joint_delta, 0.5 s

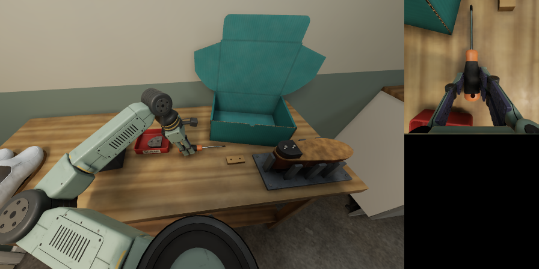R joints -75 83 74 124 78 91 37, 622 28 27, 7 -30 -95, -100 -6 -5, 32. Torso joints 618. Base. Head -4 46. Camera 236 -5 499, 69 -5 -72, -7 -100 0

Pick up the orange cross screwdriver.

R530545473467385534342468 B500500500 E499499
